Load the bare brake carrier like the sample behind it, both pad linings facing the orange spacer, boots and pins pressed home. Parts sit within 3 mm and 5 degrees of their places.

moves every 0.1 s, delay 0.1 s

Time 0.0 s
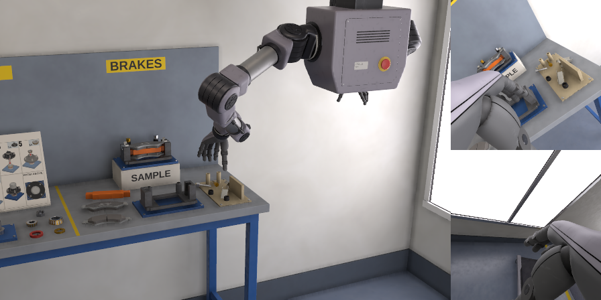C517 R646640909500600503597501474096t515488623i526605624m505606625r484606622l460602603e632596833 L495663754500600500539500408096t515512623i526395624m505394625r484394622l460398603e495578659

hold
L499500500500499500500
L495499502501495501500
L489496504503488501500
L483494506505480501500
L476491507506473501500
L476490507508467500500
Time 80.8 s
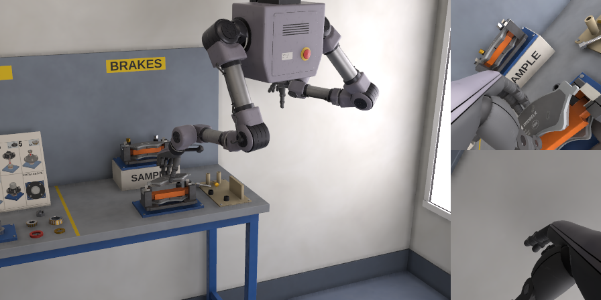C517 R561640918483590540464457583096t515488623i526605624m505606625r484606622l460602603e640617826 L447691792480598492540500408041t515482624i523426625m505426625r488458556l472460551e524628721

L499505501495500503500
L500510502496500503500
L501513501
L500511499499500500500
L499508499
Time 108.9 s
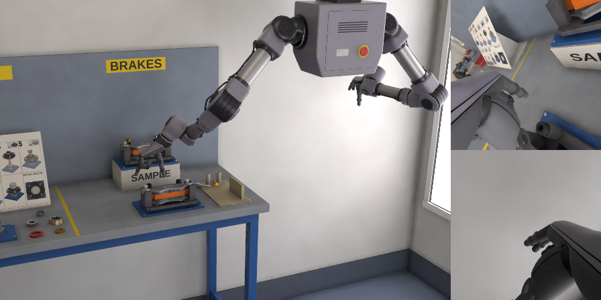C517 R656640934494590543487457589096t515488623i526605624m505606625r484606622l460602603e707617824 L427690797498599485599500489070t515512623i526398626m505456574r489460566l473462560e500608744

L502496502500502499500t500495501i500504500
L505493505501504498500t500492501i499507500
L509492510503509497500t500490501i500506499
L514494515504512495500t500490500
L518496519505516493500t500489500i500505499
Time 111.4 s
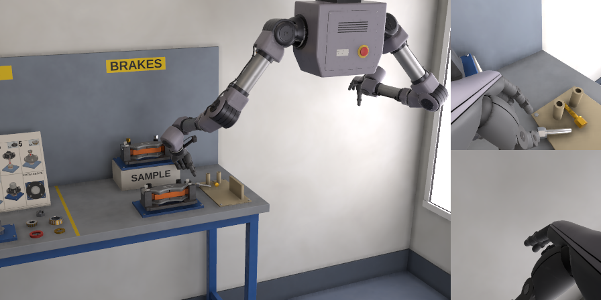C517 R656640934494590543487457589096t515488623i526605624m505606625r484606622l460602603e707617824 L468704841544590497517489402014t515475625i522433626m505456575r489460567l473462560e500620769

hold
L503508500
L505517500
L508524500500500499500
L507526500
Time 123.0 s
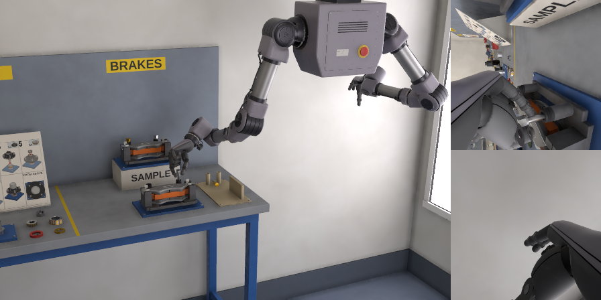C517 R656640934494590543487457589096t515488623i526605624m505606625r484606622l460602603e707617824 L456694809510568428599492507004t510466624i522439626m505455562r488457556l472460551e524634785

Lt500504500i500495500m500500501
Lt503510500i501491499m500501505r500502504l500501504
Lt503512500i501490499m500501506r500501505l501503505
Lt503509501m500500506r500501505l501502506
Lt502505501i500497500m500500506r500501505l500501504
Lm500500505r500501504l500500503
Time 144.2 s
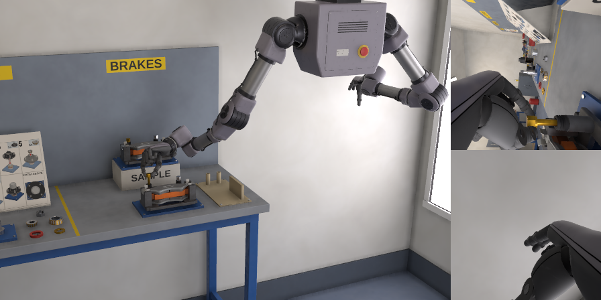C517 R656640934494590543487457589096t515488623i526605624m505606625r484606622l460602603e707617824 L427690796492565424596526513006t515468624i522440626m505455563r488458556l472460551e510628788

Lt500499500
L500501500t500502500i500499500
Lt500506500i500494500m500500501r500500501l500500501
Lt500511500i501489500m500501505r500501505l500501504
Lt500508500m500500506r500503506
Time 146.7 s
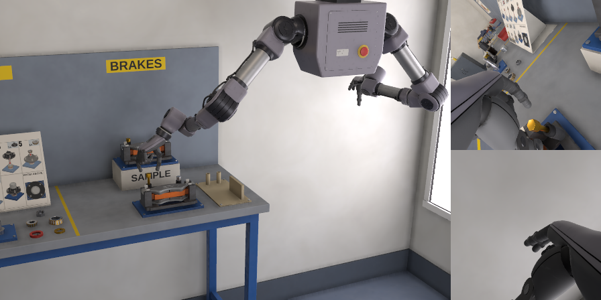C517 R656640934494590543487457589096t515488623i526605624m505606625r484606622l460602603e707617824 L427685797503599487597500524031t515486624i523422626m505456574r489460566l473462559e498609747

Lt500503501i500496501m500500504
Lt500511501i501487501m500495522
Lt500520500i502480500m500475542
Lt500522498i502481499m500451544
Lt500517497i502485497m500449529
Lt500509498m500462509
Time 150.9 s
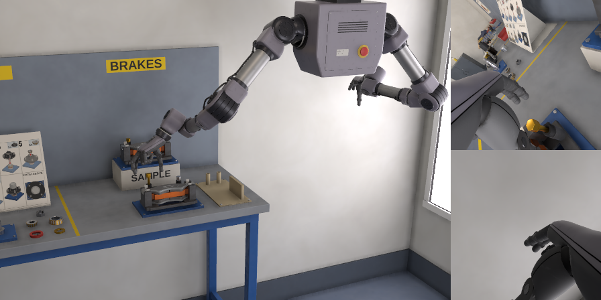C517 R656640934494590543487457589096t515488623i526605624m505606625r484606622l460602603e707617824 L427686797503599486597500524079t515498624i525406626m505403625r489460566l473462559e499610749

L500504500t500494500i499510500m500511500
L500503500t500494500i499509500m500511500
L500503500t500496500i500503500m500505500
L500503499t500496500i500503500m500505500
L500504499t500499500m500501500
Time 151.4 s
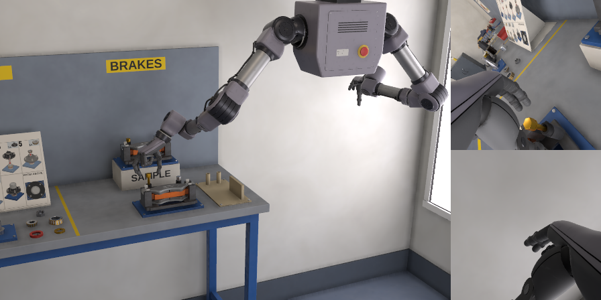C517 R656640934494590543487457589096t515488623i526605624m505606625r484606622l460602603e707617824 L427688797503599486597500524056t515489625i524418626m505417625r489460566l473462559e500612750

Lt501489499i499507499m500507499r500500499l500500499
L500502500t500499500i500501500m500501500r500500501l500500501
Lt501490499i500505499m500505499r500500499l500500499
Lt500501500i500501500m500501500r500500501l500500501
Lt500497500i500505500m500505500
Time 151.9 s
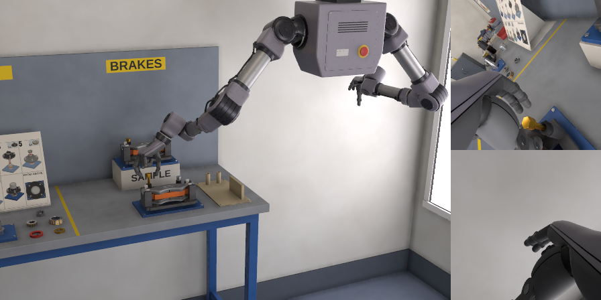C517 R656640934494590543487457589096t515488623i526605624m505606625r484606622l460602603e707617824 L427689796503599486597500524044t516481624i523423625m505422625r489460566l473462559e500612750

Lt499497500i500504500
Li500505500m500504500
Lt500496500i500505500m500505500
Lt500497500i500504500
Lt500497500i500504500m500504500
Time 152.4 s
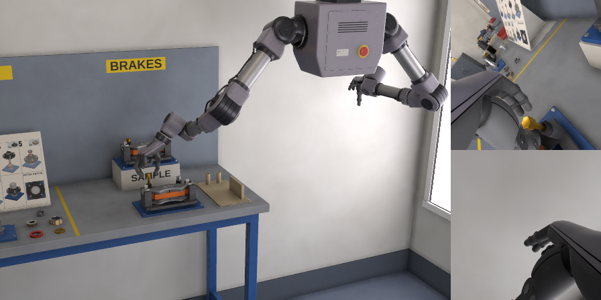C517 R656640934494590543487457589096t515488623i526605624m505606625r484606622l460602603e707617824 L427689797503599486597500524033t515477624i523429625m505428625r489460566l473462560e500612750

Lt500497500i500505500m500505500
Lt500497500
Lt500496500i500504500m500505500
Lt500496500i500505500m500505500
Lt500496500m500505500
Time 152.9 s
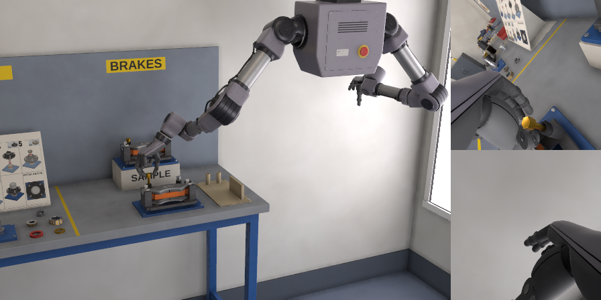C517 R656640934494590543487457589096t515488623i526605624m505606625r484606622l460602603e708617824 L427689797503599486597500524022t515473624i522436625m505435625r489460566l473462560e500612750

Lt500496500i500505500m500505500
Lt500496500i500505500m500505500
Lt500496500i500505500m500505500
Lt500501500i500505500m500501500
Lt501492498i500503499m500503499r500500499l500500499
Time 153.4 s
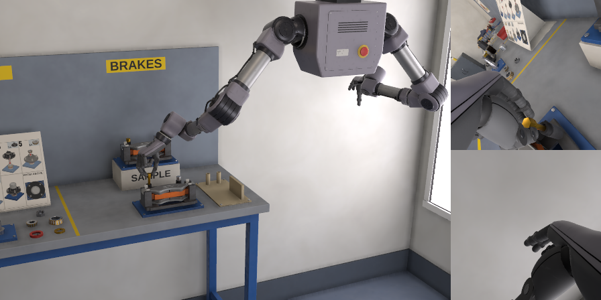C517 R656640934494590543487457589096t515488623i526605624m505606625r484606622l460602603e707617824 L427689797503599486597500524012t515469625i521442626m505441626r489460566l473462560e500612750

Lt502480493i499508496m500508495r500500497l500500497
Lt502476492i499509496m500510495
Lt502480492r500500497
Lt502481493i499509497m500511495r500500497l500500498
Lr500500497l500500498
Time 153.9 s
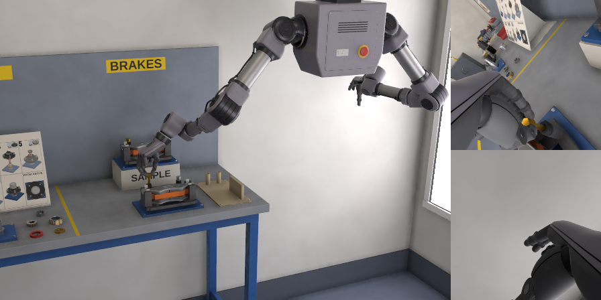C517 R656640934494590543487457589096t515488623i526605624m505606625r484606622l460602603e707617824 L427689797503599486597500524007t516465623i521444625m505441625r489460562l473462556e500612750

L500500500499501500500t501482493i499510496r500500497l500500498
Lt501481493r500500497l500500498
L500500500500500500500
L499501500i499509497r500499497l500499498
L498502501
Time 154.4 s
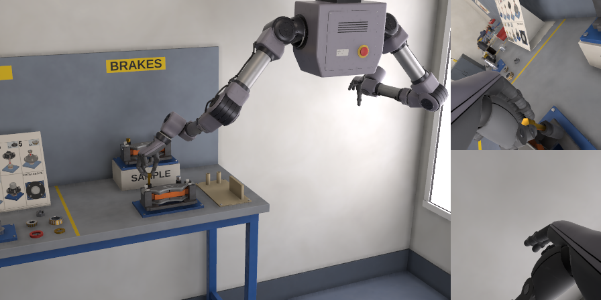C517 R656640934494590543487457589096t515488623i526605624m505606625r484606622l460602603e708617824 L427689797503599486597500523007t515466624i521444625m505442625r489460559l473462554e500613750

L499506502
L500511501r500499499l500499498
L500514499t503478492i499510496m500513494r500498499
L501516499t504475490i499511495m500515493
L502517499t504472488i499512495m500515493l500499499
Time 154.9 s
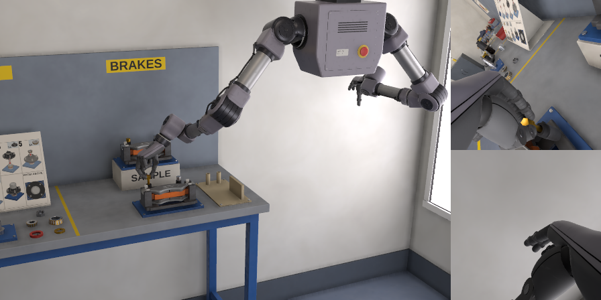C517 R656640934494590543487457589096t515488623i526605624m505606625r484606622l460602603e707617824 L426692797503599486597501523006t515466624i521446624m505442625r488458556l472460551e502616754

L503520498i499511495
L504523497m500513494
L503520496t501476489i499507497m500514494
L502513496i499511495
L504513495
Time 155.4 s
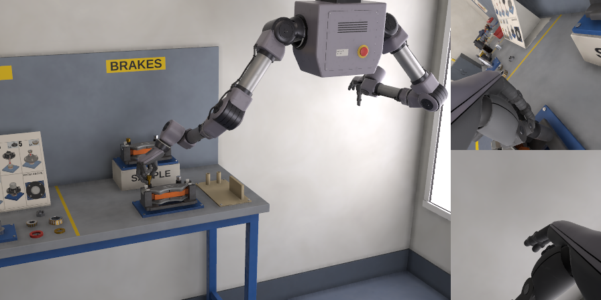C517 R655640934494590543487457589096t515488623i526605624m505606625r484606622l460602603e707617824 L425698799503599486597501523000t515458621i521449623m505448623r488457556l472460550e504619758

L504510494t503478490i499511496m500510496
L505504494m500510495
L504501494t503483492i499508497m500507496r500500501l500500501
L504501495t500502499i501493500m500493500r500502504l500501504
Lt499505501i500495500m500496501r500502508l501503508
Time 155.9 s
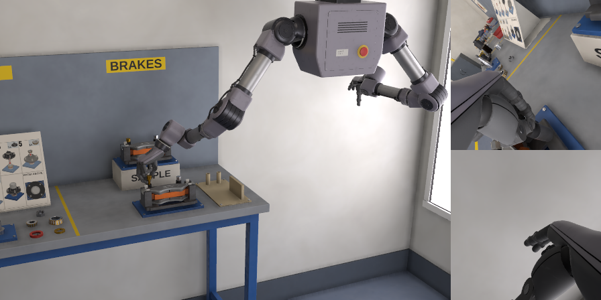C517 R655640934494590543487457589096t515488623i526605624m505606625r484606622l460602603e708617824 L426698798503599486597500523000t517457621i521447624m505446623r488458557l472460552e504619757

L503501496t498513503i501490501m500490502r500500507l500502506
Lt497519504i501489501m500489502r500501506l500501505
Lt496523503i501488501m500488501
Lt498514501
Lt500504500
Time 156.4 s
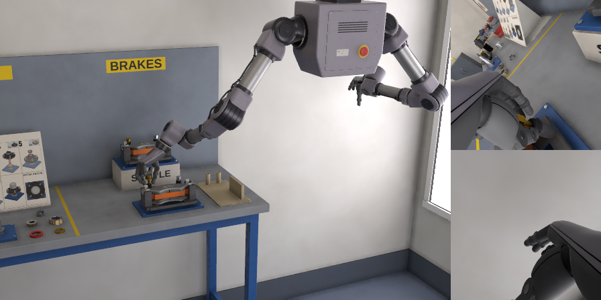C517 R656640934494590543487457589096t515488623i526605624m505606625r484606622l460602603e708617824 L426698797503599486597500523032t514479625i522431625m505431625r489460565l473462559e504619756

Lt501498500r500500501
hold
hold
Lt500499500
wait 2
L500493500
L500485500
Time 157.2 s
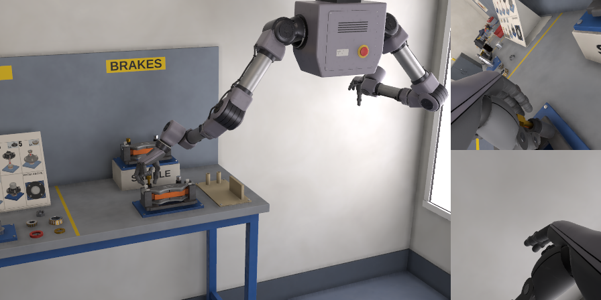C517 R656640934494590543487457589096t515488623i526605624m505606625r484606622l460602603e708617824 L426696797503599486597500523031t515477625i523430625m505430625r489460566l473462559e504618756

L500480499503500503500
L502479498507500505500
L503482497509500506500
L503485499508500506500
L502491500505500504500
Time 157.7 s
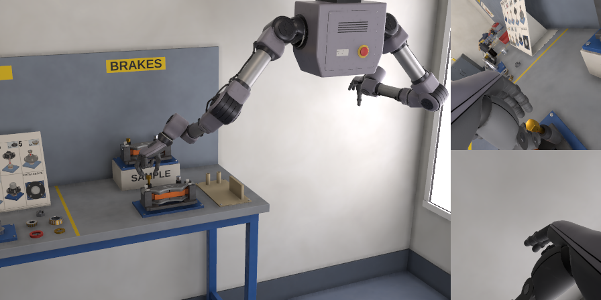C517 R656640934494590543487457589096t515488623i526605624m505606625r484606622l460602603e708617824 L427687797495600496597506524031t515477625i523430625m505430625r489460566l473462559e501609744

hold
hold
Lt500497500i500502500m500502500
Lt500494500i500505500m500505500
hold
Lt500495500i499505500m500505500
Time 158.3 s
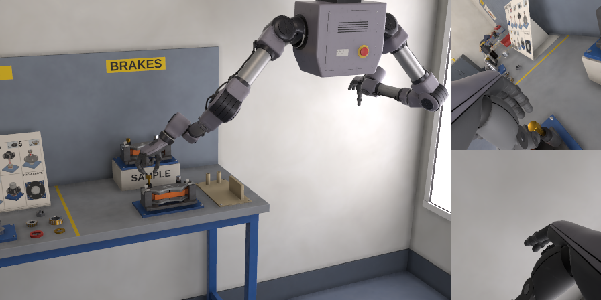C517 R656640934494590543487457589096t515488623i526605624m505606625r484606622l460602603e708617824 L427687797493600498597507524025t515473625i522433625m505433625r489460566l473462559e500608743

Lt500495500i499505500m500505500
Lt500495500i499505500m500505500
Lt500495500i499506500m500505500
Lt500495500i499506500m500505500
Lt500495500i499506500m500505500
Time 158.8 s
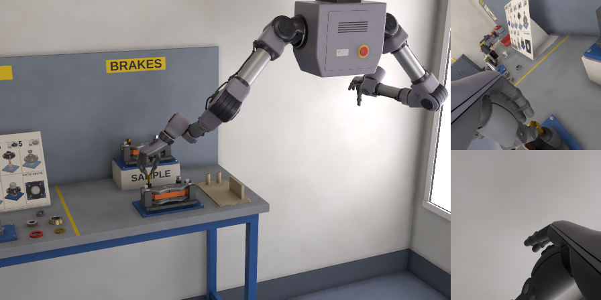C517 R656640934494590543487457589096t515488623i526605624m505606625r484606622l460602603e707617824 L427687797493600498597507524008t515465625i521442626m505441625r489460566l473462559e500608743

Lt500495500i499506500m500505500
Lt500495500i499506500m500505500
Lt500495500m500505500
Lt501489497i499507498m500505498r500500499
Lt503475489i499514494m500511494r500500497l500500498
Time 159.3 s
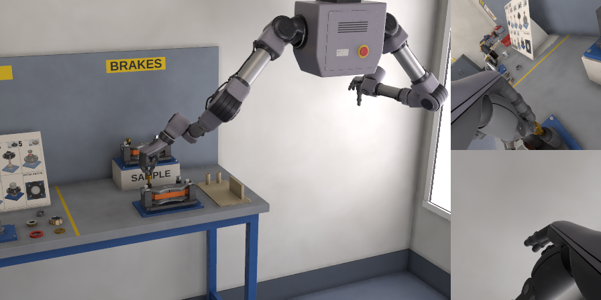C517 R656640934494590543487457589096t515488623i526605624m505606625r484606622l460602603e707617824 L427687797493600498597507524000t515459625i521448626m505449625r489460566l473462559e500608743

Lt503478491i499512495m500509495
Lt502483493i499510496m500507497r500500497l500500497
Lt501492497i500506498m500502499r500500497
Lt501499499i500502499m500499501r500500497l500500498
Lt500499499i500502499r500500497l500500498
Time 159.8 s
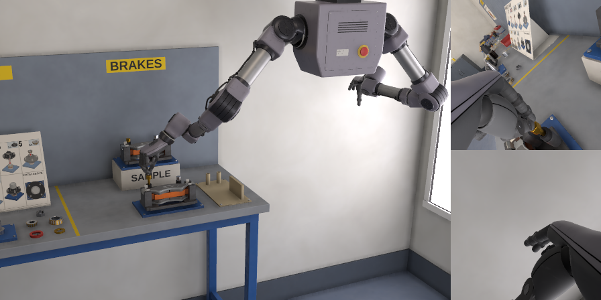C517 R656640934494590543487457589096t515488623i526605624m505606625r484606622l460602603e708617824 L427687797493600498597507524000t514457624i521448626m505450625r489460561l473462556e500608743

Lr500499498l500499498
L500501500r500499499l500499499
L500504500r500499500
L500508499r500500501
L500511499m500501499
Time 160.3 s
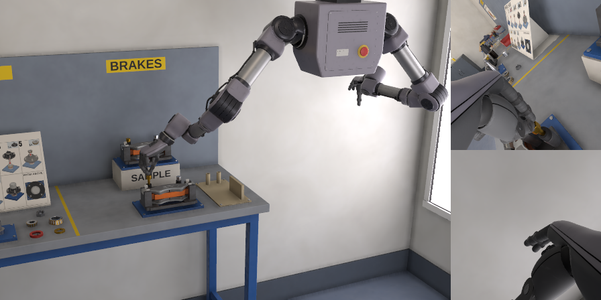C517 R656640934494590543487457589096t515488623i526605624m505606625r484606622l460602603e707617824 L427688797493600498597507524000t514457624i521448626m505449625r488459560l473461554e501609744

L500512500i500503499
L502516498t501493497i500505498m500503498r500500501l500500501
L503520497t502492498i500506498
L503524496t503490497i499506498m500504498
L501519498t502494498m500502499r500500501l500501501
